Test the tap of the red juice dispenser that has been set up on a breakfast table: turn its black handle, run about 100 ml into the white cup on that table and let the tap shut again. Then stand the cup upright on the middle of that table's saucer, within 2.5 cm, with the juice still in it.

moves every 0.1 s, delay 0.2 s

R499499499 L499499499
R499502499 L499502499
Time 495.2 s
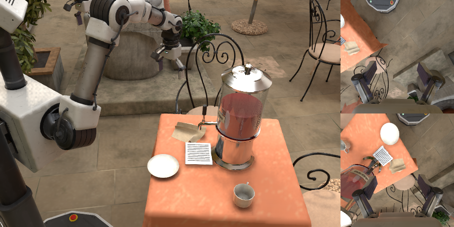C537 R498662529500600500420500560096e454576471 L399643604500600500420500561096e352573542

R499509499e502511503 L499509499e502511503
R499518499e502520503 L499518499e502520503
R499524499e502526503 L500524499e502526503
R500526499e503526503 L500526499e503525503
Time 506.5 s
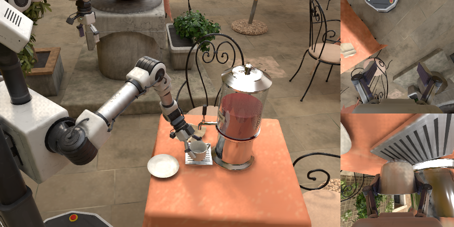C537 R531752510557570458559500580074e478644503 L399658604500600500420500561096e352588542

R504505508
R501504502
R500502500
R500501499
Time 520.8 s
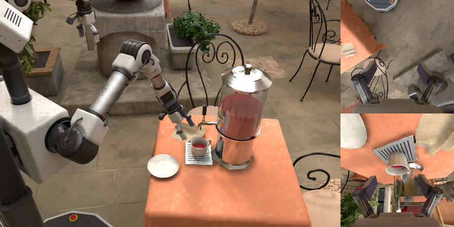C537 R521737524553582478538500593096e466625501 L399658604500600500420500561096e352588542

R509510496498500495500
R515519493497500492500
R520525491496500491500
R521528490497500491500
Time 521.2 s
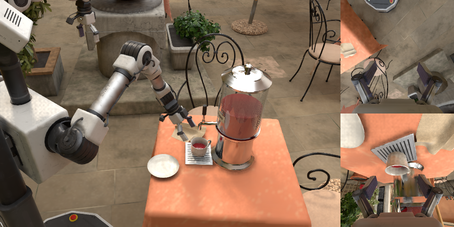C537 R522739523556580477538500593096e467628502 L399658604500600500420500561096e352588542

R520527491498500493500
R517523492499500495500
R513519492499500497500
R509513494
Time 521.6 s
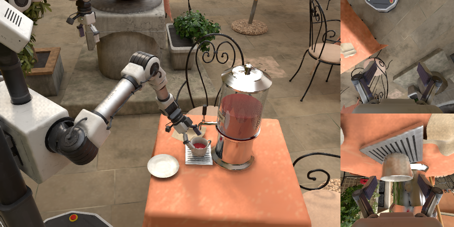C537 R530748520563573474538500592096e474640504 L399658604500600500420500561096e352588542

R505508497
R502503498
hold
hold
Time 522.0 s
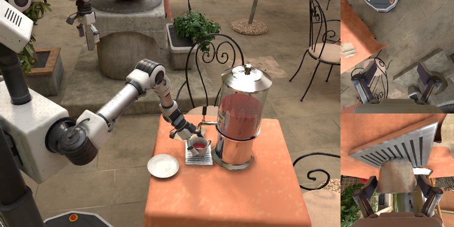C537 R535755518565571473538500592096e478647504 L399658604500600500420500561096e352588542

R499499500500500500469
hold
hold
hold
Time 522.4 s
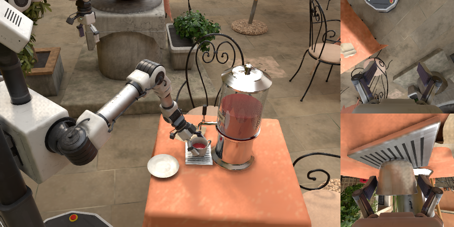C537 R535756518565571473538500592093e478647504 L399658604500600500420500561096e352588542

hold
hold
R500498499
R499496498
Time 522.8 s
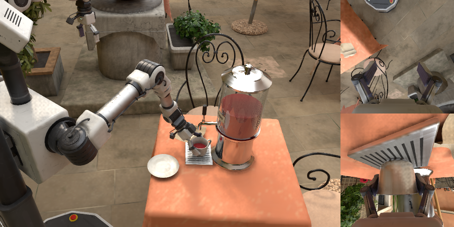C537 R535756518565571473538500592079e478647504 L399658604500600500420500561096e352588542

R495494498
R490492497
R484492494500502500500
R479492491500504500500
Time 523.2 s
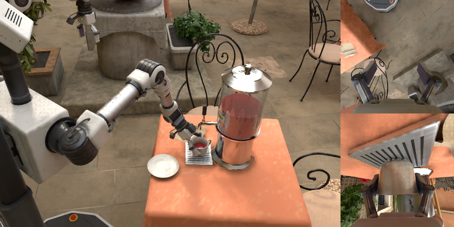C537 R535755518565571473538500593079e478646504 L399658604500600500420500561096e352588542

R474494489500508500500
R470496487500512500500
R469497484500515500500
R469498483500518500500
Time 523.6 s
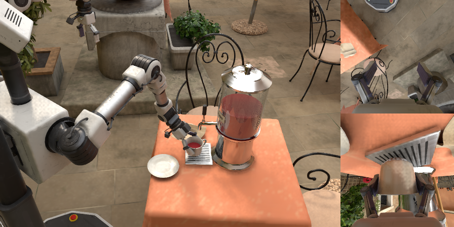C537 R527753515564571470543500590079e473642506 L399658604500600500420500561096e352588542

R469499482500519500500
R468499482500520500500
R468499481499520500500
R468499482499520500500
